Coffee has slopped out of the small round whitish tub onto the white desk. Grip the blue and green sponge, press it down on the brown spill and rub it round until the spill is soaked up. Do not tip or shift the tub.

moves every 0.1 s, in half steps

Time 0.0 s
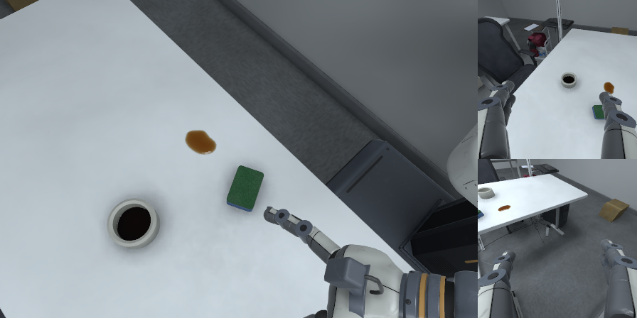C567 R583627441418556491483491598126t500425646i512574647m488574647e650591427 L509592251421559519533514593126t500575645i512426647m488426647e576562254

R502498500 L502498500t500499500i500501500m500501500
L501500504498502500500t500496501i500503501m500503501
L501504508496504499500t500490504i500508503m500508503
L504510520491508496500t500495502i500504502m500504502
L503518530484512491500t500484504i500513503m500513503
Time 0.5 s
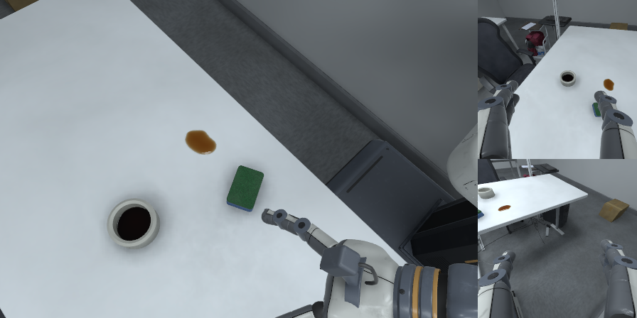C567 R583627441418556491483491598126t500425646i512574647m488574647e650591427 L509594253423561519537518591120t500568648i512431649m488431649e575563256

L503526540477518488500t500502499i500497499m500497499
L503532548473522487500t500492501i500506501m500506501
R500498500 L503534550471522487500t500507496i500496497m500496497
L503536552471522485500t500503497
L501536553471524485500t500503497i500498498m500498498
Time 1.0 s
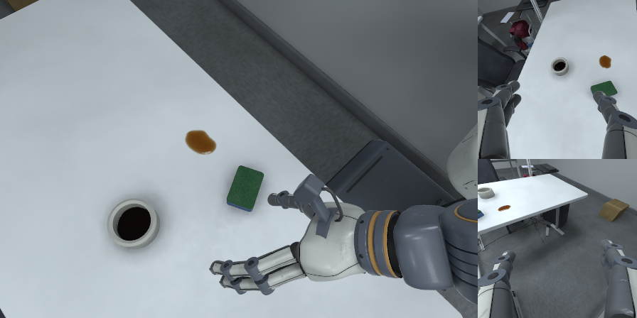C567 R583627441418556491483491598126t500425646i512574647m488574647e650591427 L509603265435574516555532577116t500567646i512434647m488434647e571564266

L499536551471524485500i500498499m500498499
L499538551471524485500t500488502i500508502m500508502
L499538551471522485500t500497500i500503500m500503500
L500538553471522485500t500498499i500503499m500503499
L500538553471524485500t500502498i500501498m500501498
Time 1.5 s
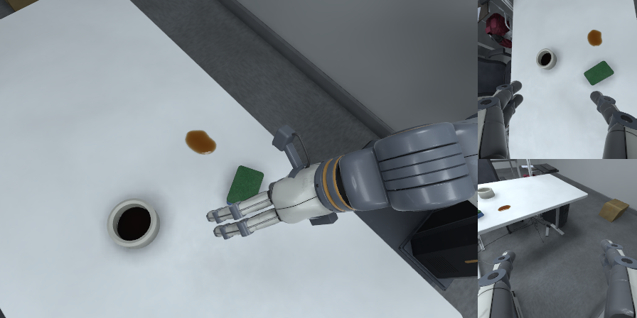C567 R583627441418556491483491598126t500425646i512574647m488574647e650591427 L509614278448585507574541554107t500562646i512437647m488437647e565567280

L503542552471524485500t500500499i500502499m500502499
L503544552471524487500t500499501
L508544553471522487500t500487502i500511502m500511502
L510546553471522485500t500497500i500504500m500504500
L511546551471522485500t500498499i500504500m500504500
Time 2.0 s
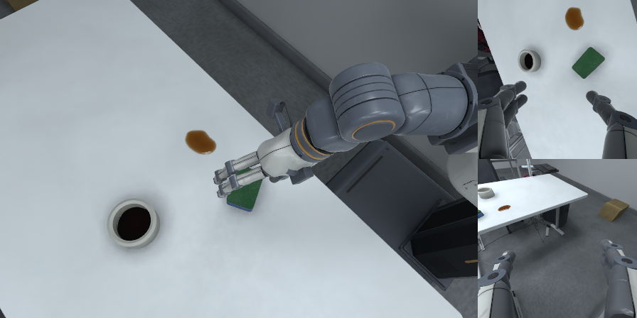C567 R583627441418556491483491598126t500425646i512574647m488574647e650591427 L511626291459591494587541526093t500555647i512445647m488445647e561573296

L511548549473524485500i500498499m500498499
L513550546473524485500t500493500i500507500m500507500
L514552544471524485500t500499500i500503500m500503500
L512552543471522487500t500497500
L509554539471522487500t500488500i500508500m500508500
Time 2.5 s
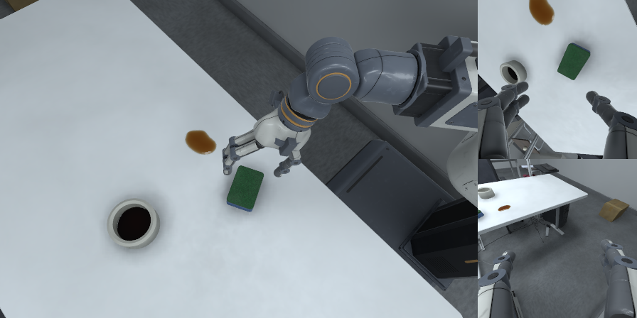C567 R583627441418556491483491598126t500425646i512574647m488574647e650591427 L513638301468592479594533501089t500554646i512448647m488448647e558582312

L506556533471522485500t500499500i500500499m500500499
L503558530473522485500t500493500i500507500m500507500
L500554524475520486500t500506500i500497500m500497500
L499550516477520488500t500504499i500497500m500497500
L499540506480516491500
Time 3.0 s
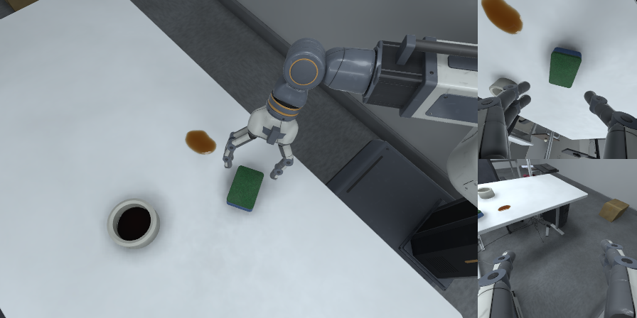C567 R583627441418556491483491598126t500425646i512574647m488574647e650591427 L514653308474589463595519477084t500551646i512450647m488450647e554595325

L498532502484512493500
L500522500491508494500t500501500
L500514498493506497500
L500506498
hold
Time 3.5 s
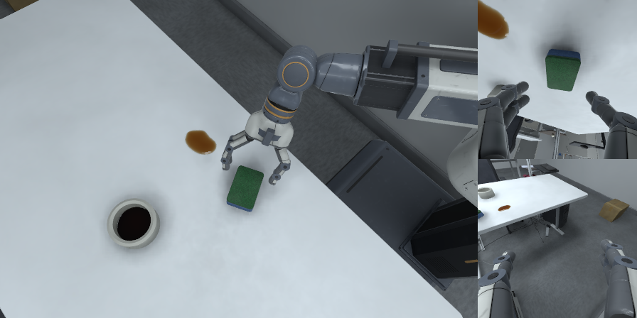C567 R583627441418556491483491598126t500425646i512574647m488574647e650591427 L513659308474587457594513468088t500553645i512448647m488448647e553601328

L502498500
hold
L502498500500500498500
hold
hold
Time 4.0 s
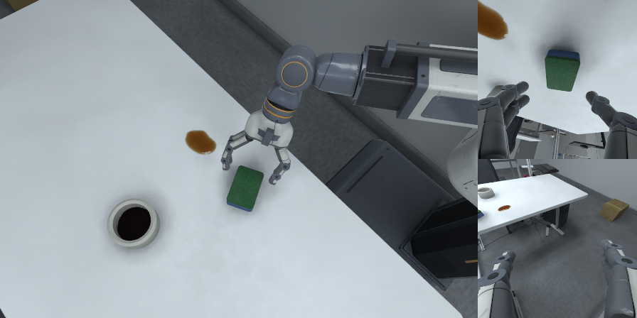C567 R583627441418556491483491598126t500425646i512574647m488574647e650591427 L513659308475587457594512469088t500553645i512448647m488448647e553601328

hold
hold
L502496498
hold
hold
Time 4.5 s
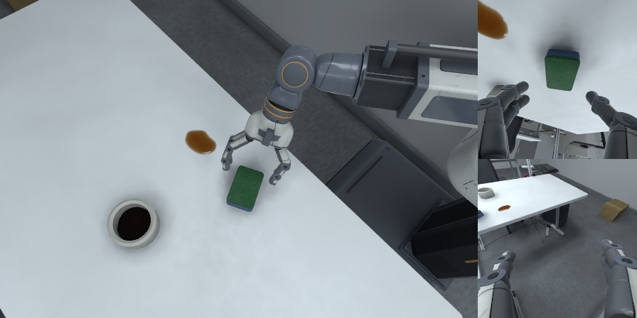C567 R583627441418556491483491598126t500425646i512574647m488574647e650591427 L513659308475587457594512469088t500553645i512448647m488448647e553601328

L502496500
hold
hold
L498510498t500499500i500501500m500501500
L495524497t500498500
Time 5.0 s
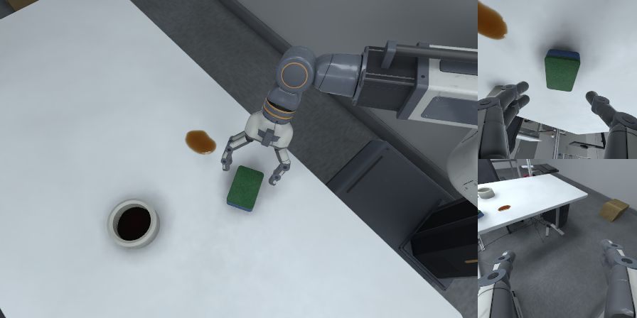C567 R583627441418556491483491598126t500425646i512574647m488574647e650591427 L513659308475587457594512468088t500553645i512448647m488448647e553601328

L494540499t500495500i500503500m500503500
L494546501500502500500t500498500i500502500m500502500
L494544501t500497500i500503500m500503500
L498536498t500499500
L500522498i500503500m500503500
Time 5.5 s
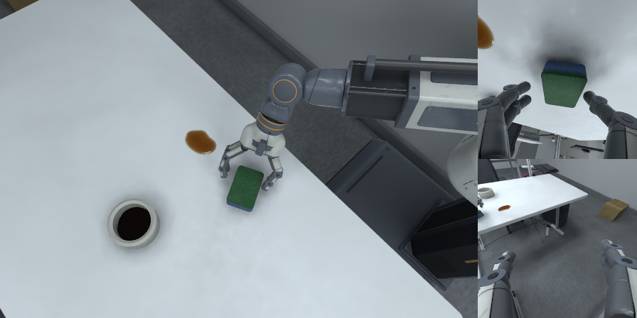C567 R583627441418556491483491598126t500425646i512574647m488574647e650591427 L512671307475587457594511468081t500549645i512451647m488451647e551610328

L502512500i500501500m500501500
hold
Li500499500m500499500
hold
Lt500492500i500509500m500509500
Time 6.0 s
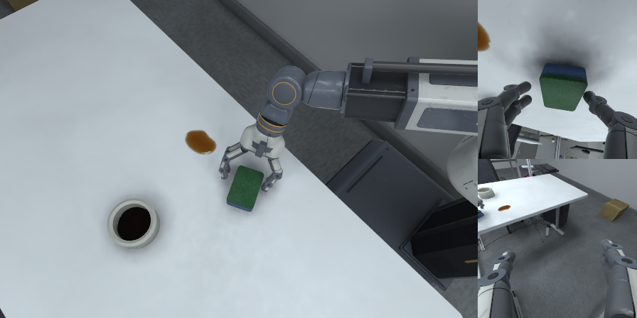C567 R583627441418556491483491598126t500425646i512574647m488574647e650591427 L512672307475587457594512468081t500549645i512452647m488452647e551611328

Lt500488500i500512500m500512500
Li500512500m500512500
Lt500491500i500512500m500512500
Lt500489500i500512500m500512500
Lt500489500i500512500m500512500
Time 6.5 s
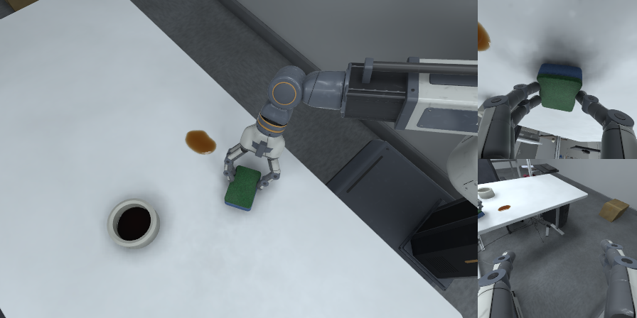C567 R583627441418556491483491598126t500425646i512574647m488574647e650591427 L512672307474587457594512468050t500535646i512467647m488469647e551611328

Lt500488500i500512500m500512500
Lt500487500i500513500m500511500
Lt500488499i500512499m500505500
Lt500497499i500503499m500501500
Lt500494498i500507498m500504499
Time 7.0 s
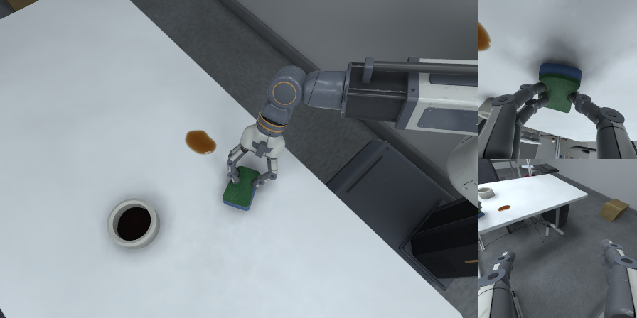C567 R583627441418556491483491598126t500425646i512574647m488574647e650591427 L512671307475587457594512468034t500527646i512473648m488480647e551611328

Lt500491497i500509497m500507498
Lt500487497i500512497m500509498
Lt500489497
Lm500503499
Lt500492498i500510498m500502500
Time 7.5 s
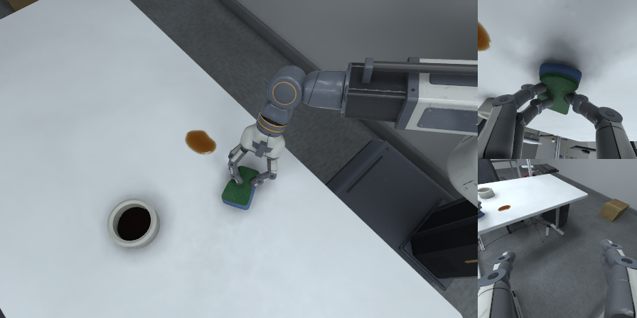C567 R583627441418556491483491598126t500425646i512574647m488574647e650591427 L512671307475587457594512468022t500521645i512476647m488488645e551611328

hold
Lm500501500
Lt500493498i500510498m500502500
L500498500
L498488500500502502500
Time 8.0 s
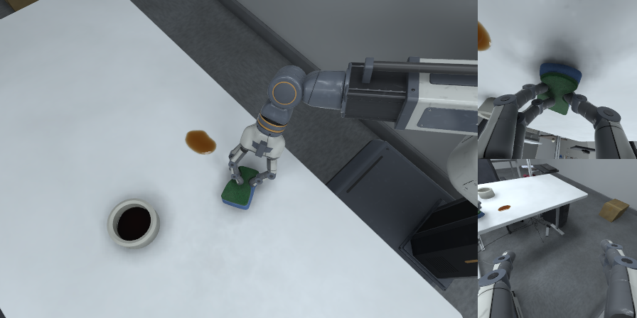C567 R583627441418556491483491598126t500425646i512574647m488574647e650591427 L512671308474587457594512468018t500519645i512478647m488490645e551611328

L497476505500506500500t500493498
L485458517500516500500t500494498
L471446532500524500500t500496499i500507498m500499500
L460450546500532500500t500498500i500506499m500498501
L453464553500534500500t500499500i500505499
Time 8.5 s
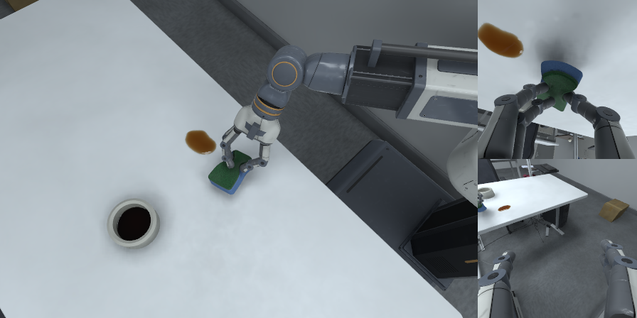C567 R583627441418556491483491598126t500425646i512574647m488574647e650591427 L506662313468587462588512454017t500518645i512479647m488490645e550604330

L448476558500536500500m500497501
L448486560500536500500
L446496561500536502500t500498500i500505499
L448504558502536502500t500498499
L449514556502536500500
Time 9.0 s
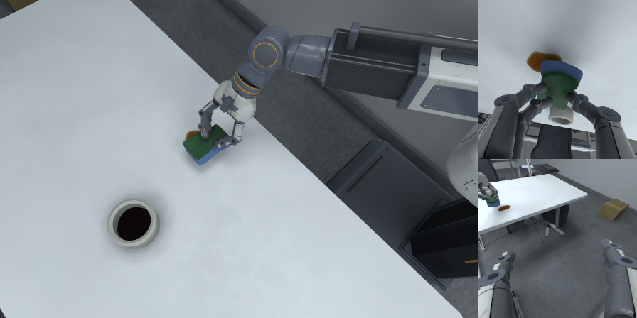C567 R583627441418556491483491598126t500425646i512574647m488574647e650591427 L492660329458587473569512429022t500522646i512477648m488487646e542602338

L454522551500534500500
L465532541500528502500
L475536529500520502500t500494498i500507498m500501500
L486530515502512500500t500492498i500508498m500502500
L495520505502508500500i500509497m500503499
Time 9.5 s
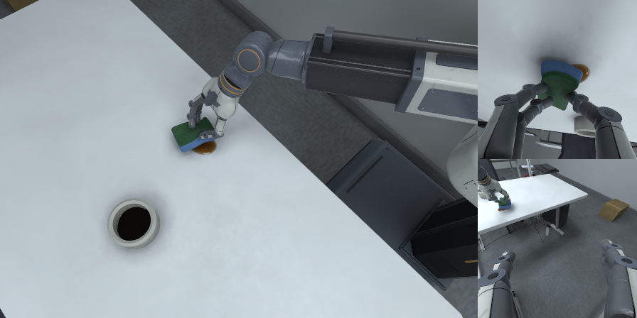C567 R583627441418556491483491598126t500425646i512574647m488574647e650591427 L483668339454587483552512415021t500521646i512478648m488488646e535609341

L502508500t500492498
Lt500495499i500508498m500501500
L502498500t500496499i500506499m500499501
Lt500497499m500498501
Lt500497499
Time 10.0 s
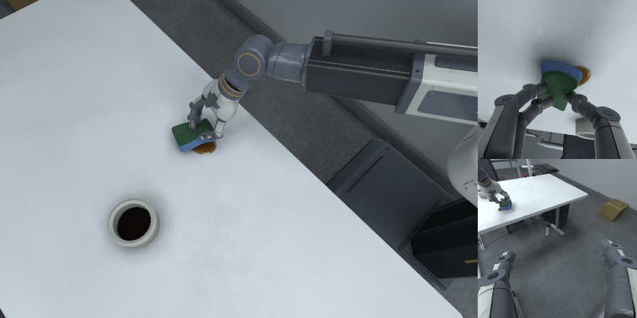C567 R583627441418556491483491598126t500425646i512574647m488574647e650591427 L483669339453587484551512415020t500520646i512478648m488489646e535610341

Lt500498499i500506498
L498504500m500499500
L496512503
L496512511i500505499
L499506518t500495499i500506499
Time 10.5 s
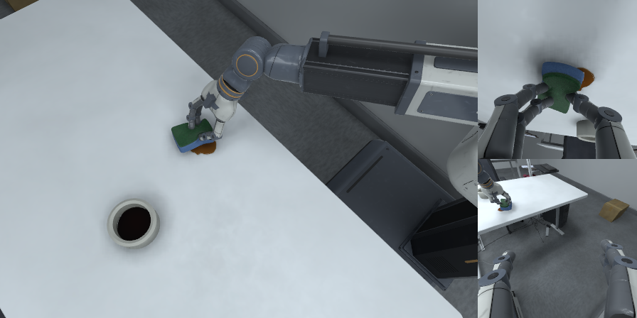C567 R583627441418556491483491598126t500425646i512574647m488574647e650591427 L483671339453587484551512415023t500522646i512478647m488487646e535612341

L510500521t500491498i500508498m500503499
L525498514t500488496i500511497m500505498
L538500495t500488496m500505498
L542500472
L524500453
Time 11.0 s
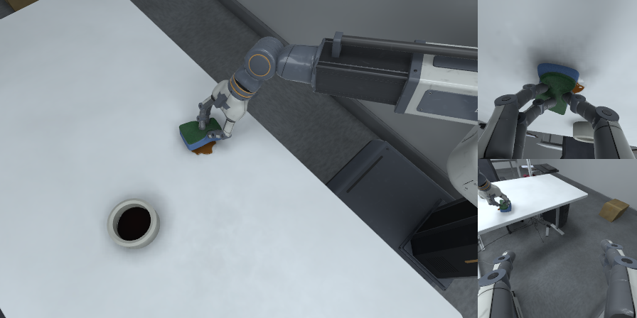C567 R583627441418556491483491598126t500425646i512574647m488574647e650591427 L489671339453587485551513415014t500516644i512478647m488492644e540612341

L500500447
L474502456i500511497
L457502473i500511497
L447500500
L448500526
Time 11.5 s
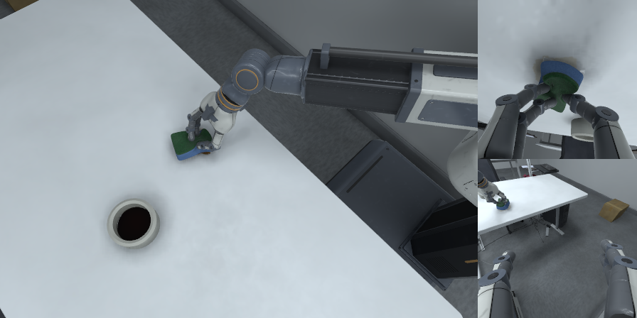C567 R583627441418556491483491598126t500425646i512574647m488574647e650591427 L482672332453587485551513415013t500516644i512481647m488492644e534612335

L462500548
L480500559
L506500556m500501500
L527500548
L547502524
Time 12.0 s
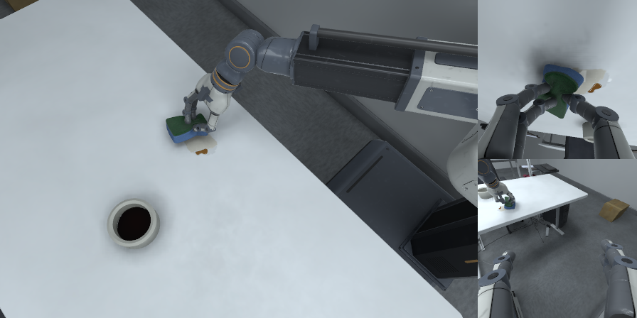C567 R583627441418556491483491598126t500425646i512574647m488574647e650591427 L479672344453587484551512415012t500516644i512481647m488493644e531612346

L555500500
L554500472500500500500t500494498
L542502452
L520502441i500510497
L497500440
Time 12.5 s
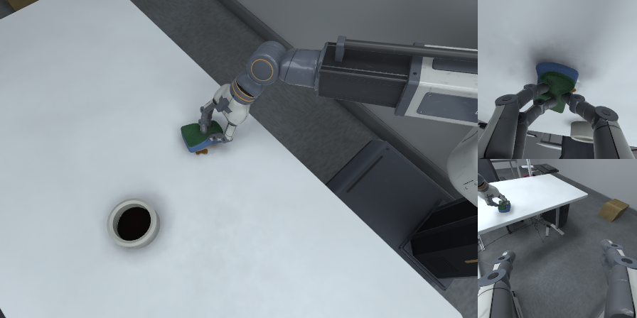C567 R583627441418556491483491598126t500425646i512574647m488574647e650591427 L489672336453587485551513415012t500515644i512479647m488493644e541612340

L473500454
L457502473
L447502501
L448500526
L462500548
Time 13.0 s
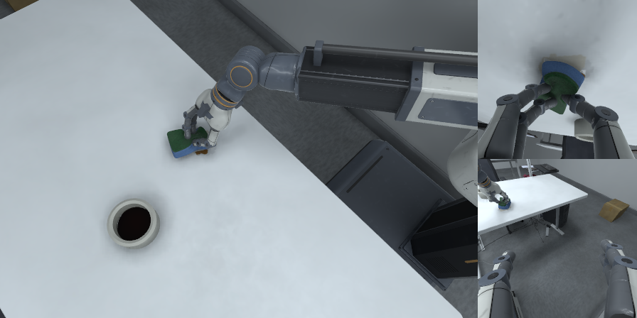C567 R583627441418556491483491598126t500425646i512574647m488574647e650591427 L479672335453587484551512415011t500515644i512482646m488493644e532612337

L480500559
L506500556
L527500546
L544502520
L552502495
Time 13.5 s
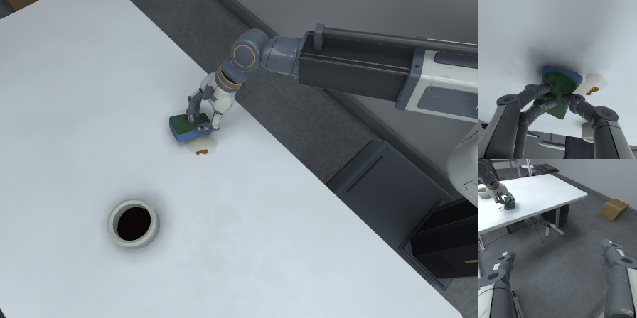C567 R583627441418556491483491598126t500425646i512574647m488574647e650591427 L481672345453587484551512415011t500515644i512482647m488493644e533612346

L545502469t500494498
L531500458
L510502455
L493502463
L489502476
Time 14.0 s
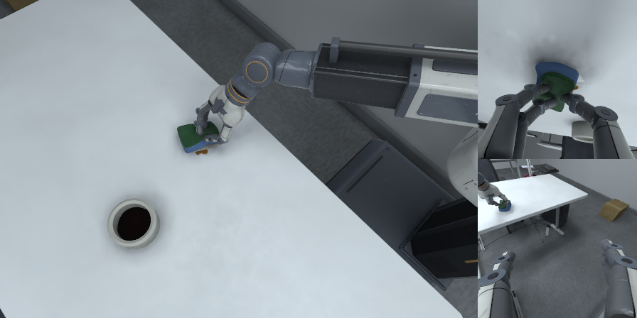C567 R583627441418556491483491598126t500425646i512574647m488574647e650591427 L486672336453587485551513415011t500514644i512480647m488493644e539612339

hold
hold
hold
L497502492
L489502486t500496499
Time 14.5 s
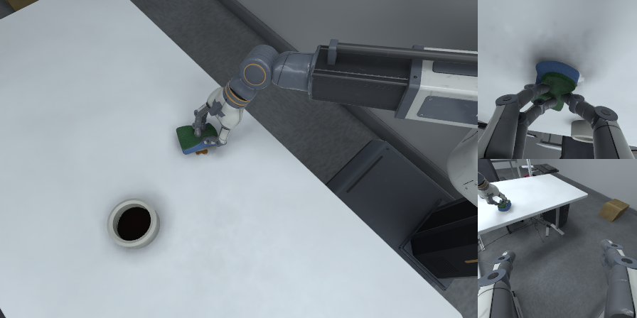C567 R583627441418556491483491598126t500425646i512574647m488574647e650591427 L486672335453587485551513415011t500514644i512480647m488493644e538612338

L484502489
L483502505i500509498
L490502522
L506502535
L526502532t500496499i500506499m500499501
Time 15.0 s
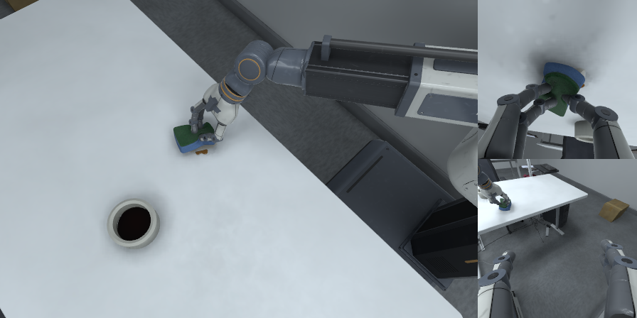C567 R583627441418556491483491598126t500425646i512574647m488574647e650591427 L484672338453587484551512415011t500516645i512483646m488493644e536612340

L543502514t500496499i500505499
L551502489t500497499i500505499m500498501
L547502467t500498499
L529504450i500507498
L508502444t500498500i500507498m500498501
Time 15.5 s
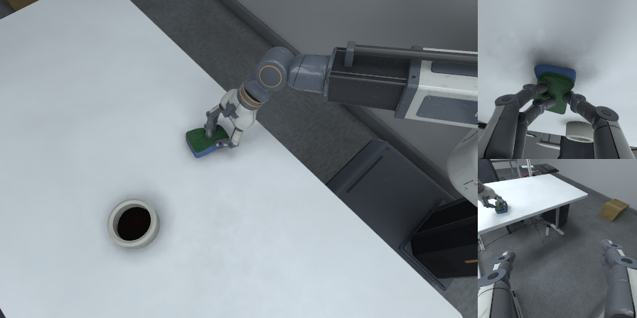C567 R583627441418556491483491598126t500425646i512574647m488574647e650591427 L493672335453587485551513415016t500517645i512478648m488491645e545612337

L484502448t500496499i500509498m500499501
L463502464t500493498i500512497m500502500
L450502485m500502499
L447502510t500494498i500510497m500501499
L457502530t500496498i500508498m500499500
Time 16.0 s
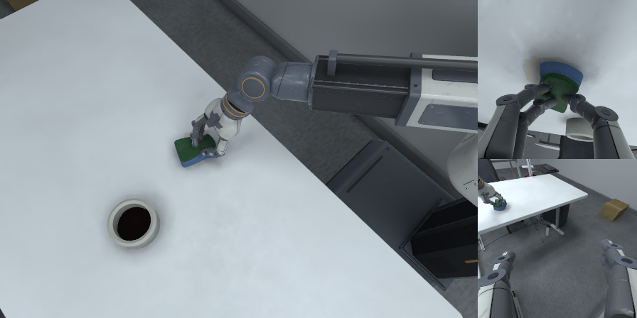C567 R583627441418556491483491598126t500425646i512574647m488574647e650591427 L485672328453587485551513415014t500517646i512481647m488492645e537612332

L473502550t500497499i500506499
L494502554t500497499m500498501
L518502552t500494498i500507499m500501500
L537502536t500491497i500508498
L552502515
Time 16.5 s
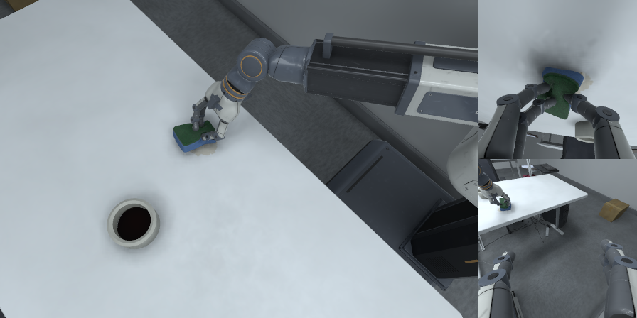C567 R583627441418556491483491598126t500425646i512574647m488574647e650591427 L485672339453587484551512415016t500519646i512480648m488491646e537612342

L551502489t500493498
L541504466i500508498m500500499
L520504454t500497499i500507498m500499500
L500502455
L488502466
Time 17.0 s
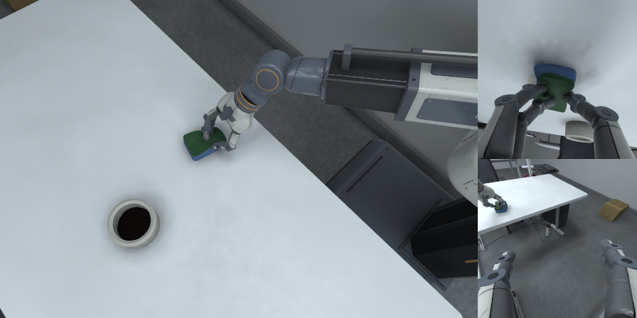C567 R583627441418556491483491598126t500425646i512574647m488574647e650591427 L491672332453587485551513415017t500517645i512477648m488490646e544612335

L491502481t500495498i500512497m500501500
L496502491t500492497i500513496m500503499
Lm500504499
Li500513497
Lt500493498
